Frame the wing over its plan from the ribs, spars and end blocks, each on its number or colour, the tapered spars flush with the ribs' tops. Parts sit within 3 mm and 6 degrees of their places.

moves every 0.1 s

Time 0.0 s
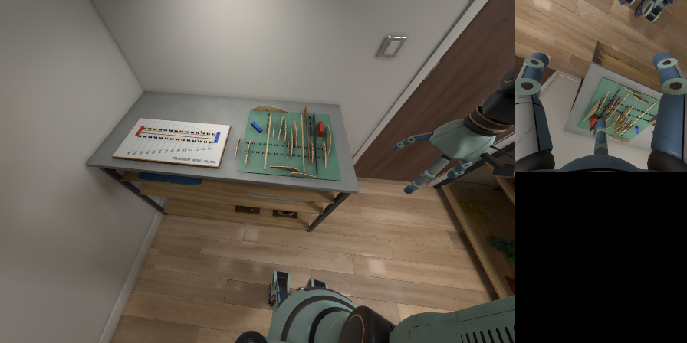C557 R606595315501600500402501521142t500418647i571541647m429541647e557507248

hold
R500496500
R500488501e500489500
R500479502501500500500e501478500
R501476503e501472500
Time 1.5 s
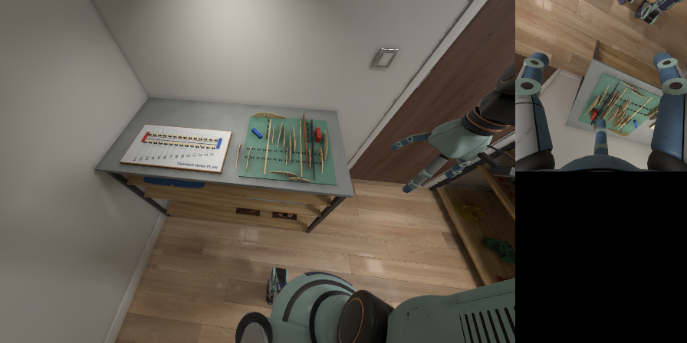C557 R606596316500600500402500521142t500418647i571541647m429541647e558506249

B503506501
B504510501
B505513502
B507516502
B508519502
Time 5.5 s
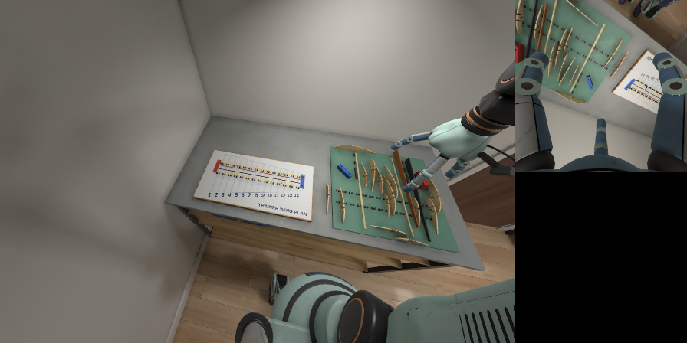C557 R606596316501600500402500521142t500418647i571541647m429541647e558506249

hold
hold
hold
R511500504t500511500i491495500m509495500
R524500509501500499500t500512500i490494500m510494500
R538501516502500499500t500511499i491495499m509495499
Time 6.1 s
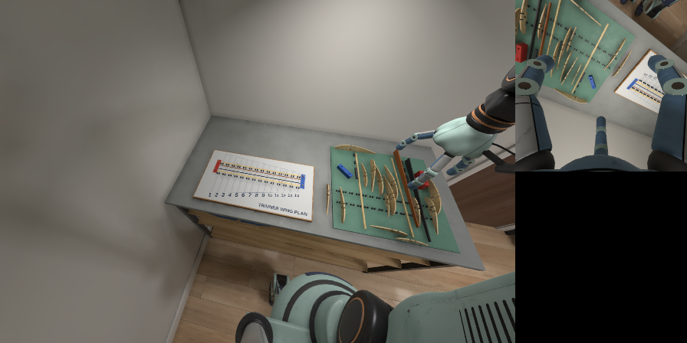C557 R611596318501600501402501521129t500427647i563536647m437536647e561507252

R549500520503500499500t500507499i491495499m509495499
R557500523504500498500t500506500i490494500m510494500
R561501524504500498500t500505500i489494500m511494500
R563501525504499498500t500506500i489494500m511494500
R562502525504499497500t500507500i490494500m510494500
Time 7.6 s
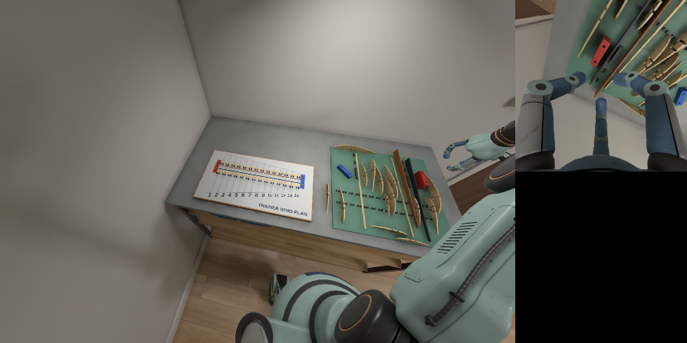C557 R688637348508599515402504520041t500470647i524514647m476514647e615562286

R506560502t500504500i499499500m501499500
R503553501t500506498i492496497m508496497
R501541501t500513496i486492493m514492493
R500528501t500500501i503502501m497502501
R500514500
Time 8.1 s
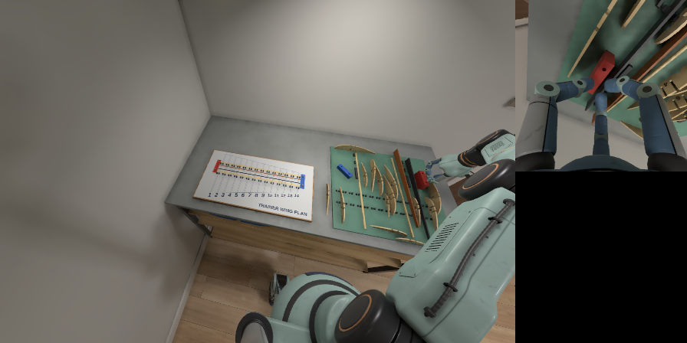C557 R690663349508598515402505520016t500480644i512507642m488507642e619576288

R500505500
hold
hold
R499506501501500500500
R499512502
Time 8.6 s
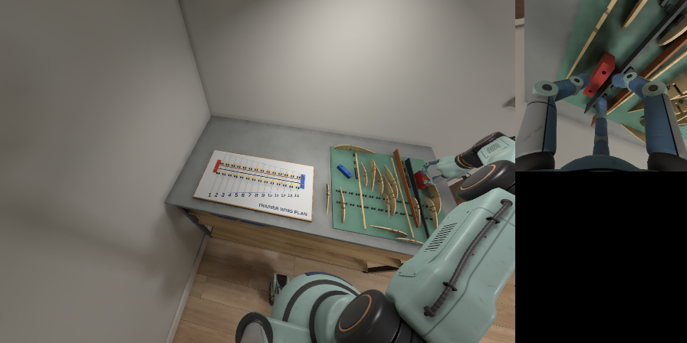C557 R690665349508598516402505520035t500474647i522513646m478513646e619577288

R499514502
R500513501
R500512500
R500510500
R500506500
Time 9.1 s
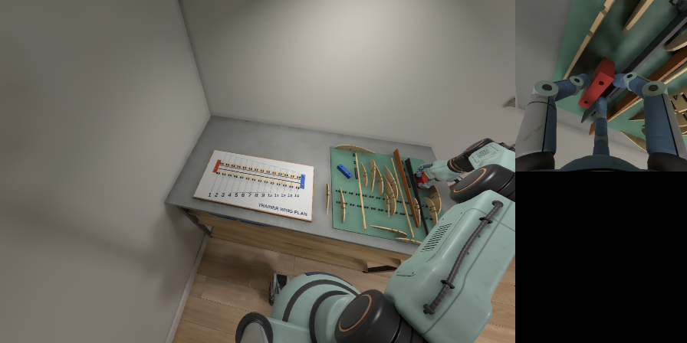C557 R690672350508598516402505520035t500474647i522513646m478513646e620581289

hold
hold
Rt500506500i495497500m505497500
Rt500502500i499499500m501499500
Rt500507498i492495497m508495497
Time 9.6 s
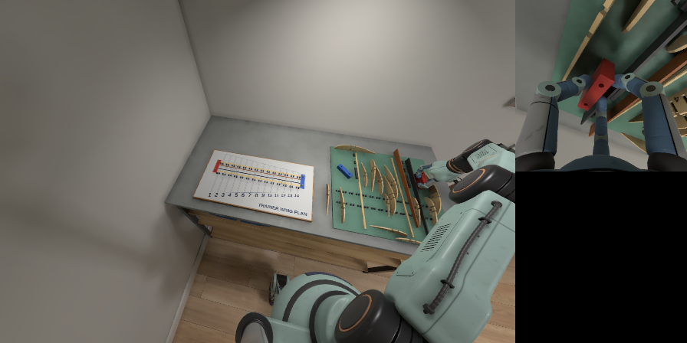C557 R690672350508598516402505520030t500477647i520512646m480512646e620581289

Rt500501500i496497500m504497500
Rm499500501
Rt500501500i501500501m499500501
Rt500508497i494496497m507496497
Rt500514494i486492492m515491492
Rt500517492i482489489m519488489
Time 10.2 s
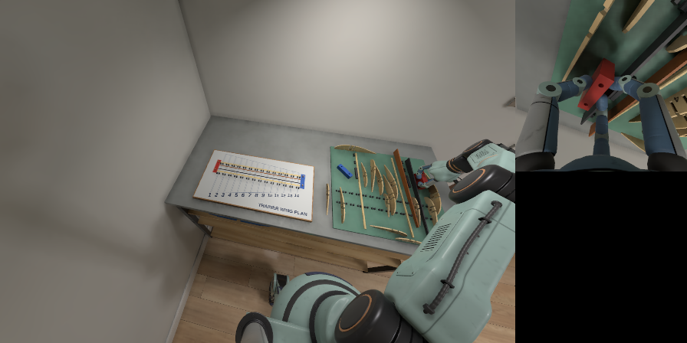C557 R690672350508598516402505520020t500479646i513510645m487510645e620581289

Rm514489491
Rt500517492m510489493
Ri492490494
hold
R500498500
R500489500
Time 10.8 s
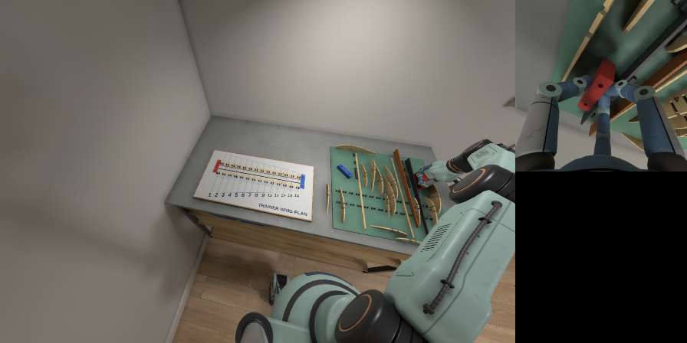C557 R690672350508598516402505520013t500479646i507509642m493509642e620581289

R499479500
R497471500
R492470501
R473478503
R452490504
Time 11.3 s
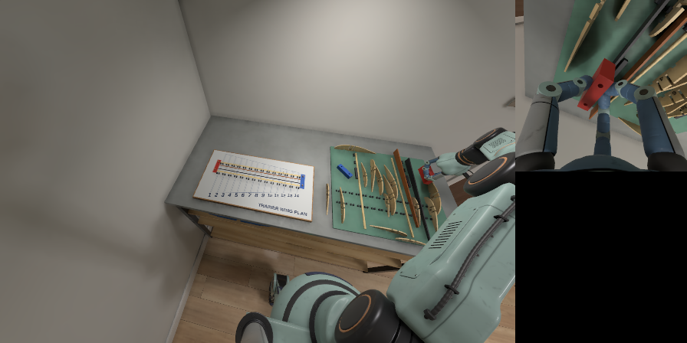C557 R684660350508598517402505520013t500479646i507509642m493509642e615567289

R439496505
R435499505
R434500505499501500500
R433501505
R433500506
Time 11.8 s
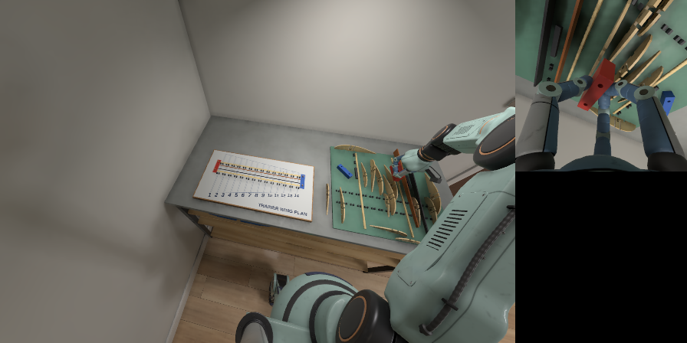C557 R649659354510598516402506521013t500479646i507509642m493509642e597545291

R435500505
R435500505
R434500506
R435500506
R434500505
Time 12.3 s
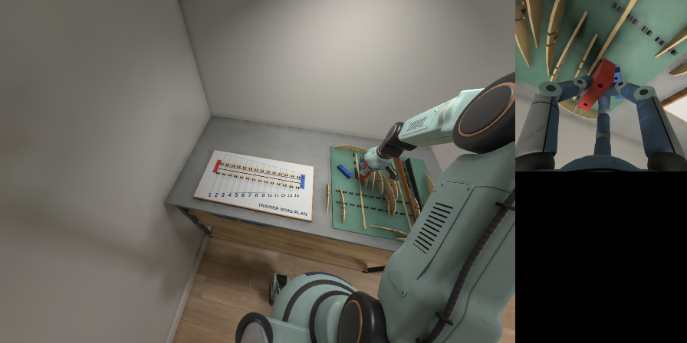C557 R614659357509598516402506521013t500479646i507509642m493509642e579535293

R434500505
R435500506
R434500506
R434500506
R435500505
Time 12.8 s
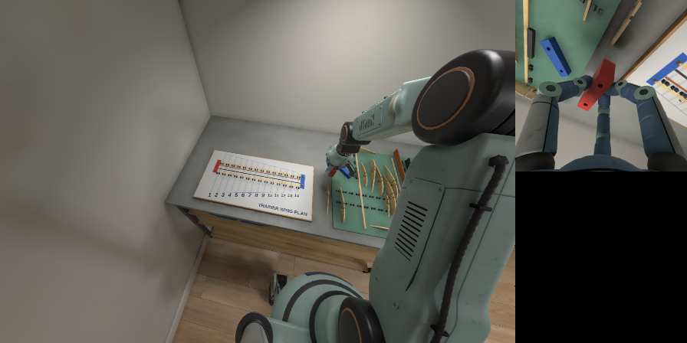C557 R581659361509598516402506521013t500479646i507509642m493509642e561531295

R435500505
R435500506500501500500
R434500506
R434500505
R435500505
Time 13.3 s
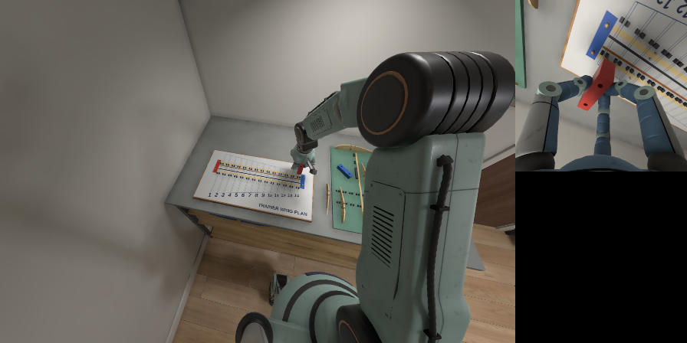C557 R542659364510598516403506522013t500479646i507509642m493509642e543532297

R434500506
R435500506
R434500506
R434500506
R435500506
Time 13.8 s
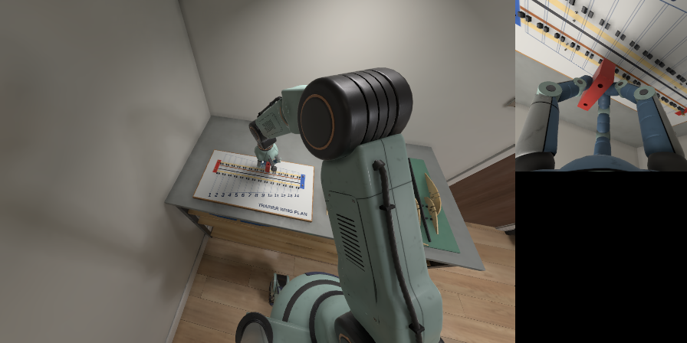C557 R505659368510598516403506522013t500479646i507509642m493509642e524538299

R436500505
R435500505500500501500
R434500506
R434501506
R434501506
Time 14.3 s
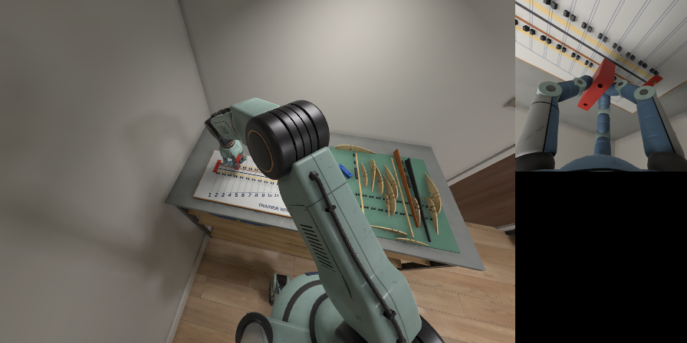C557 R469659372510598516403506522013t500479646i507509642m493509642e505552300

R439502505
R446504505
R463509504
R478512502
R490508501
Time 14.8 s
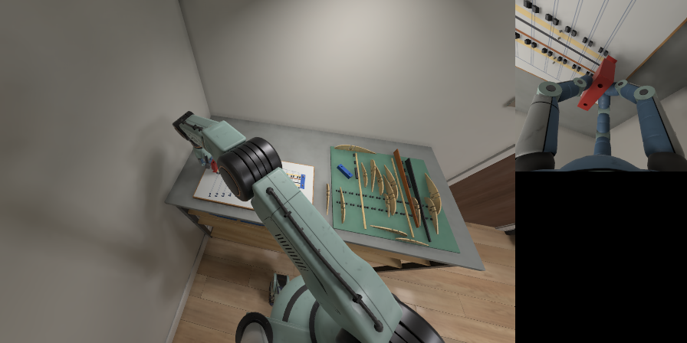C557 R445662374510598516403506522013t500479646i507509642m493509642e492573301

R496503501
hold
hold
hold
R500506503501501498500
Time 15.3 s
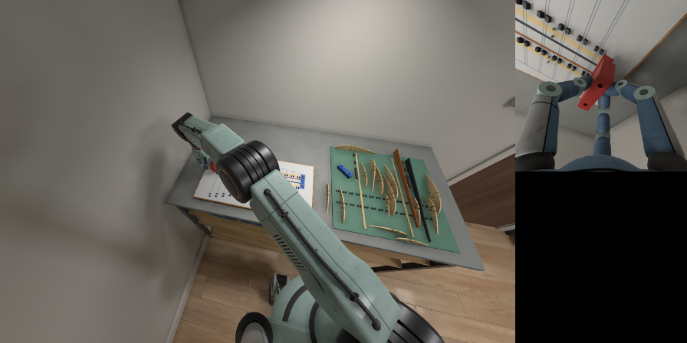C557 R444663374510598516403506522013t500479646i507509642m493509642e491574301

R500511506502501497500
R499511504
R500506501
R500504500
R500505500
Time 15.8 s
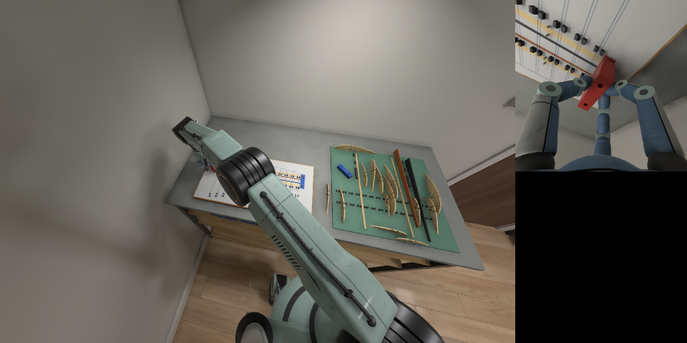C557 R444668376512598518403508523013t500479646i507509642m493509642e490580302

R500506500
R500506500
R500505500
R500503501
R500502500
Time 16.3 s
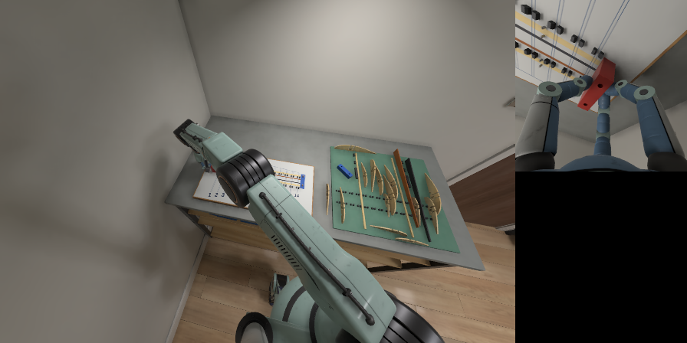C557 R444670376512598518403508523013t500479646i507509642m493509642e490582302

R500501500
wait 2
Rt500516493i493492495m507492495
Rt500508497i501497500m499497500
Rt500500499i510502503m490502503
Rt500497500i514504504m487504504
Rt500497500i515504504m486504504
Ri511502503m489502503
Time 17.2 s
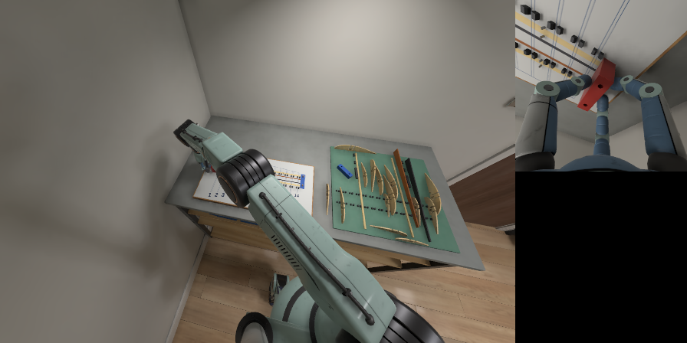C557 R444670376512598518403508523029t500476646i518513646m482513646e490582302

Ri504500501m496500501
Ri500499500
Rm501499499
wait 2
R500488500
R500476500
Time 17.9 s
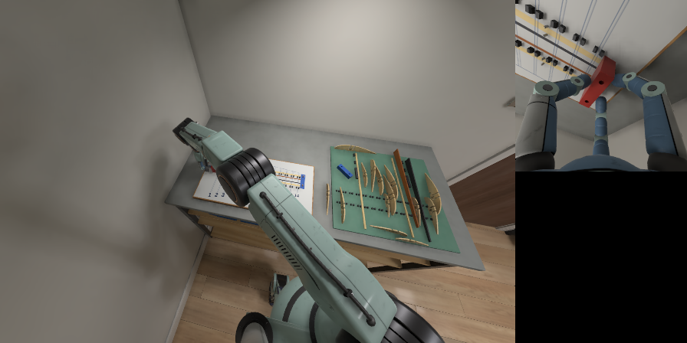C557 R444667376512598518403508523034t500475646i522513647m479512646e490581302

R500468500
R504469499500502499500t500505500i496497500m504498500
R523477497499509500500
R545488496498517500500t500505500i495497500m504498500
R560494495498523501500t500505500i495498500m504498500
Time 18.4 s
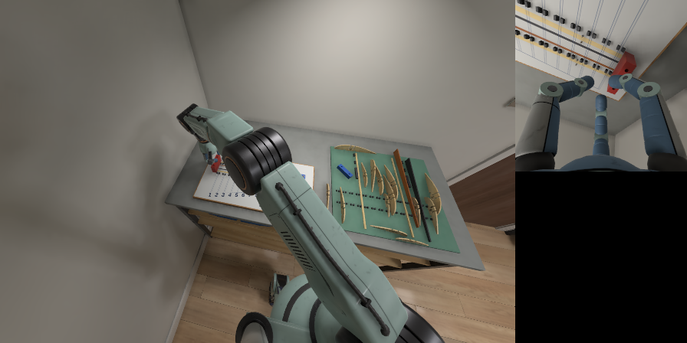C557 R457655374515598514409508540024t500481646i518510647m482510646e496565301

R565498494499526501500i496498500m504498500
R567499493499527501500t500505498i493496497m507496497
R567500493498526501500t500501500i499499500m502499500
R567500494498526501500t500505498i493496497m506496497
R568500494498526500500t500498501i502501501m498501501
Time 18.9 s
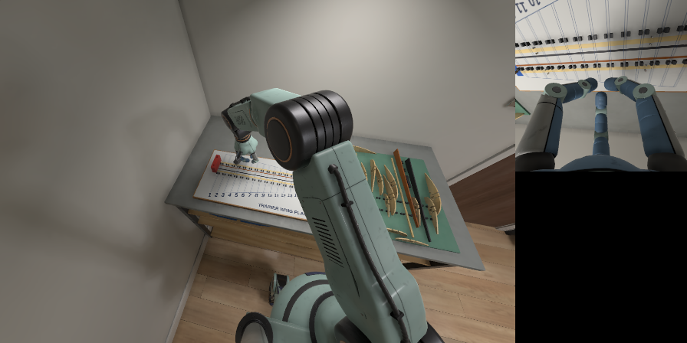C557 R494655370516599505439506579010t500487645i511506645m489507645e515547302

R567500493498526501500t500498501m498501501
R567500493499526501500
R567500494499526501500
R567500494499526501500
R566500494500526501500
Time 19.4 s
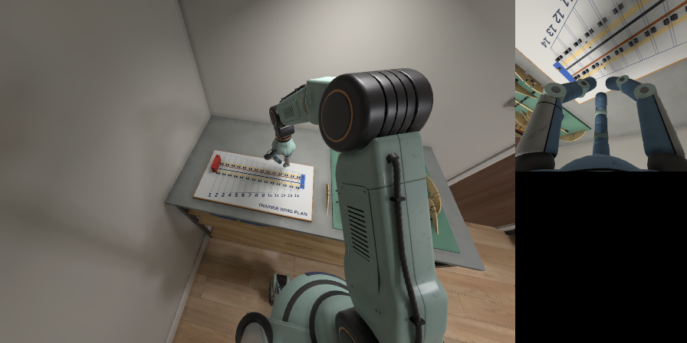C557 R527655366513599496479507597016t500484646i514508646m486508646e534539302

R567500493500526501500
R568499493500526501500
R568500493500526501500
R566500493500526501500
R567500493500526501500
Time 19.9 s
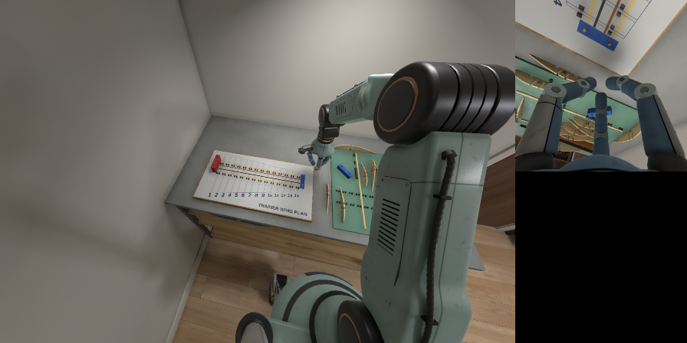C557 R567655361506599491532507594016t500484646i514508646m486508646e554536301

R568500494501526501500
R568500494501526501500
R567500493501526500500
R567500493501526500500
R568500492501526501500
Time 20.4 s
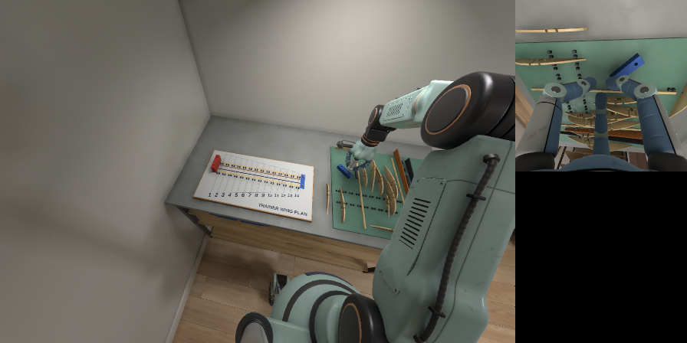C557 R604655357499600491574506567016t500484646i514508646m486508646e575539299

R567500493502526500500
R567500493502526500500
R567500493501526500500
R567500493501526500500
R567501493502526499500
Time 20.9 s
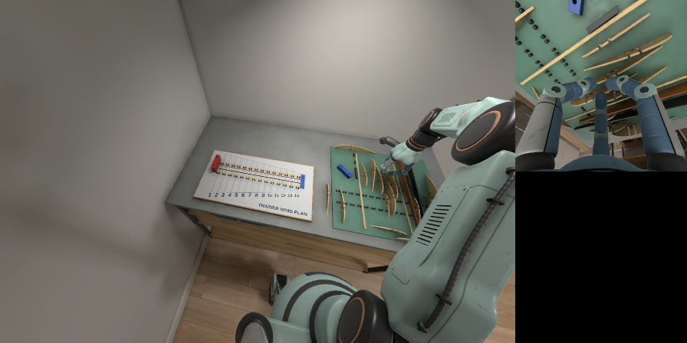C557 R641655352495600496597506524016t500484646i514508646m486508646e595549296

R567501493502526499500
R565503493502525499500
R559513494502522499500
R549522495501519499500
R530526497501512499500
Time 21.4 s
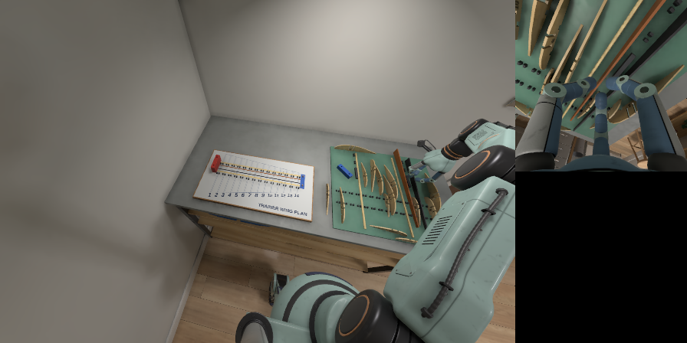C557 R672662348494600500598506482016t500484646i514508646m486508646e613570293

R512524499501505499500
R503514500
hold
hold
R499500501
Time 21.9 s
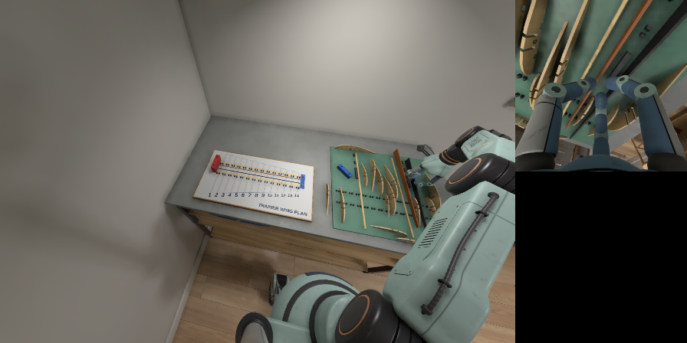C557 R674667348495600501598505480016t500484646i514508646m486508646e615576293

hold
hold
R500508500
R501516500
R501518500
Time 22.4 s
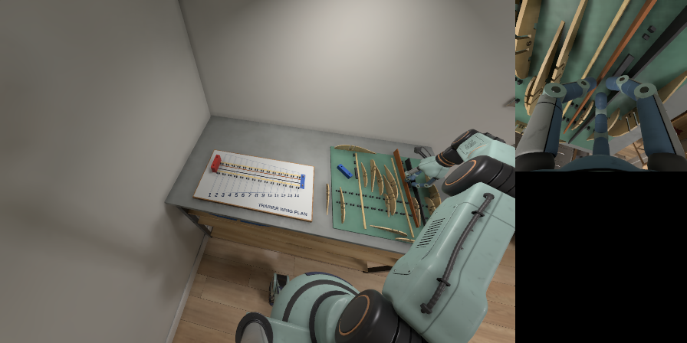C557 R674671348495600501598505480016t500484646i514508646m486508646e615579293

R500515500
R500513500
R500512500
R500508500
hold
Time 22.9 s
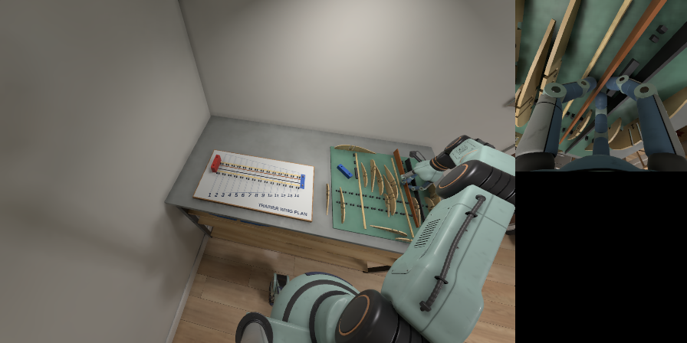C557 R674677348495600501598505480016t500484646i514508646m486508646e616583294

R500500500
Rt500505500i496498500m503498500
hold
Rt500505500i496498500m504498500
Rt500505500i496498500m504498500
Rt500500499i498499500m504498500
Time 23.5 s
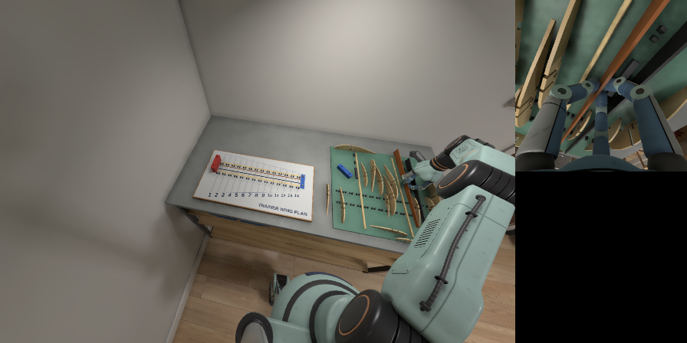C557 R674677348495600501598505480007t500489647i510507647m490507647e616583294

Rt500499500i501500500m504497500
Rm504497500
Rt500504498i496497498m503498498
Rt500511495i488493494m508494494
Rt500516492i482490489m514490489
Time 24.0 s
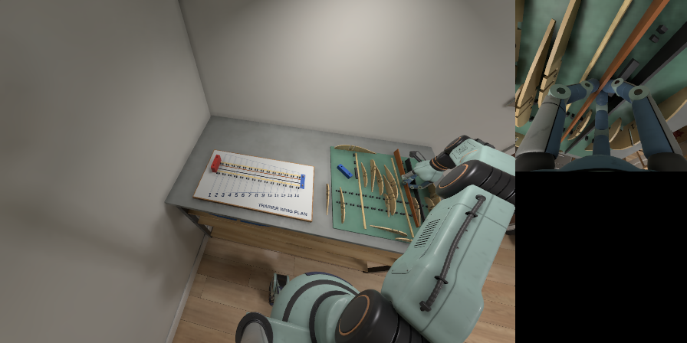C557 R674677348495600501598505480002t500489646i507505645m494505646e616583294

Rt500516492i484489489m515489489
Rt500515492m515489489
Ri486489490
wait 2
R500492500
R500483500
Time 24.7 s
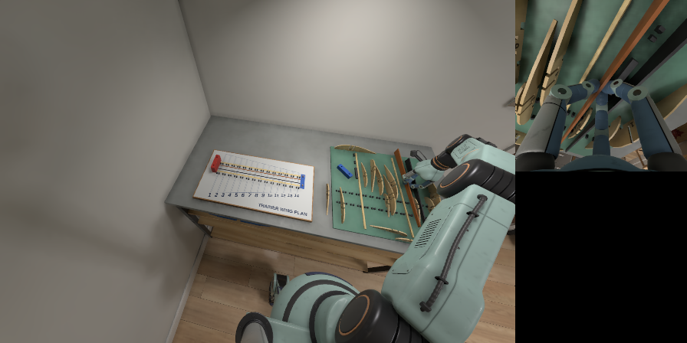C557 R674674348495600501598505480000t500490646i506505645m494505645e616582293

R500481500
R500485500499500500500t500515491i487488490m514488489
R500490500
R500496500
hold
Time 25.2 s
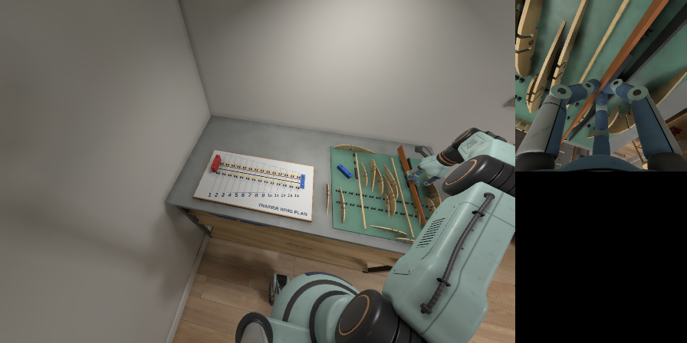C557 R674669348495600500598505480000t500490646i506504645m494504645e615578293

hold
R500488500
R497477500500499500500
R480475498500495500500t500515492i488487490m513487489
R460481494500491500500
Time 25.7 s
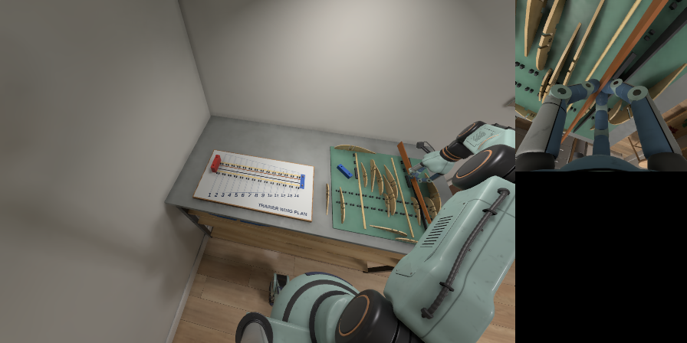C557 R668661348495600500599505485000t500490646i506504645m494504645e612570293

R445488492500487500500
R436495491500485500500
R433499491500484501500
R433500490500484501500
R433501490500483501500
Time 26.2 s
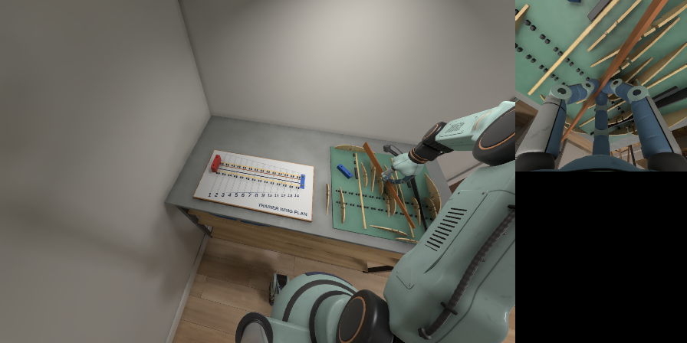C557 R633658343496600500599504514000t500490646i506504645m494504645e595543291

R433500490500483501500
R432500491499484501500
R433500491499484501500t499516491i489487491m512487490
R433500490500484501500
R433500490500484501500
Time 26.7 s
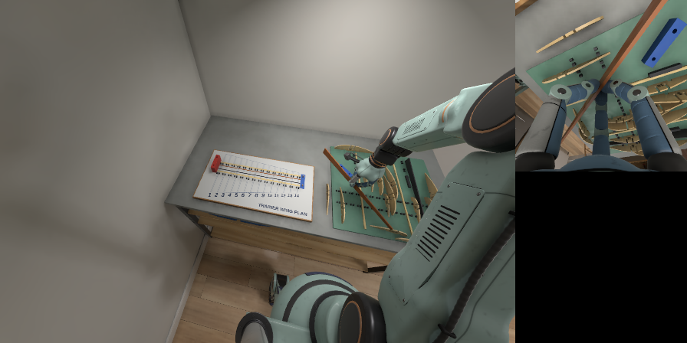C557 R596658339496600499590504544000t500489646i506504645m494504645e576530289

R433500491500484501500
R433500491500484501500
R433500491500483501500
R434500491500484501500
R434500491500484501500
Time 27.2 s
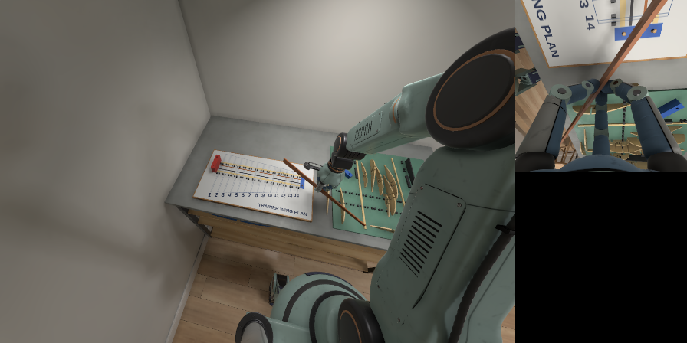C557 R559658334497600498572504570000t500489646i506504645m494504645e558524288

R434500492500484501500
R433500491500484501500t499516490i490487491m511487490
R433500491500484501500
R433500492500484501500
R433500492500484501500
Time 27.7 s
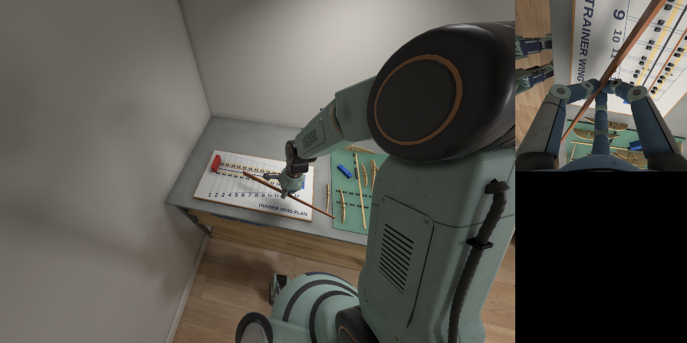C557 R523658330497600498547503588000t500489646i506503645m494503645e539522286

R432501492500484501500
R433503492499484501500i491487491m511488491
R439511492499485501500
R450520494500488501500t500515492i484491489m516491489
R469524497500493501500
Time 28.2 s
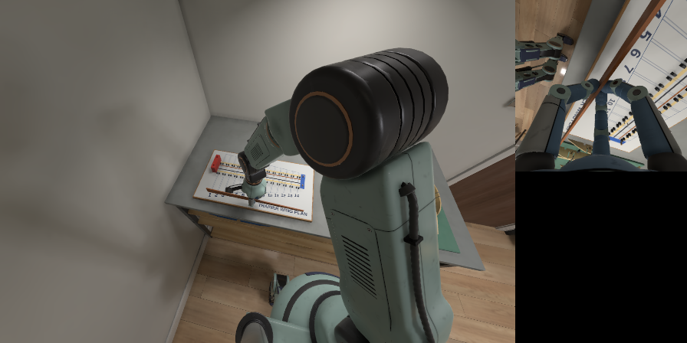C557 R493663326498600496524504597000t500489646i506504645m494504645e521528287

R488522500
R498514501
R500506501500500501500
hold
hold
hold
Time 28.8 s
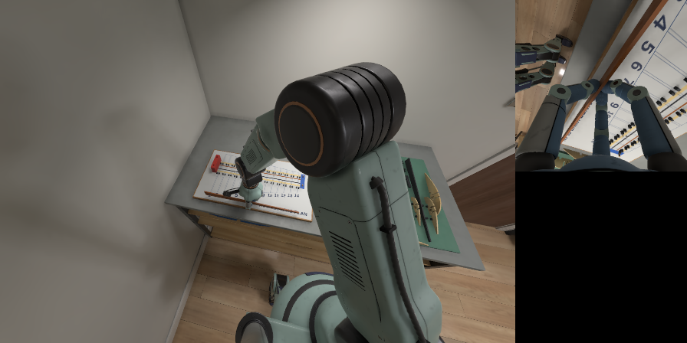C557 R490669326497600496521504598000t500489646i506504645m495504645e517533290

R498506501
R497512502500500499500
R498512501
R499508500
R500505500500500500500
